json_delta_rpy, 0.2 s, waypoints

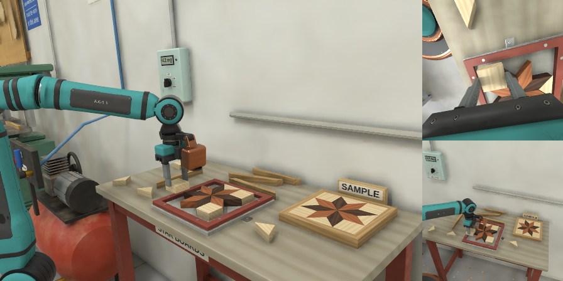R 563 -113 936, 0 2 -100, 91 41 1, 53. Camera 397 -1138 1291, 26 94 -22, 96 -29 -7

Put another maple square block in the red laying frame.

{"arm": {"position": {"x": 1.9, "y": -19.7, "z": -7.7}, "rotation": {"roll": -0.6, "pitch": 0.0, "yaw": 0.0}, "grip": 0.39}}
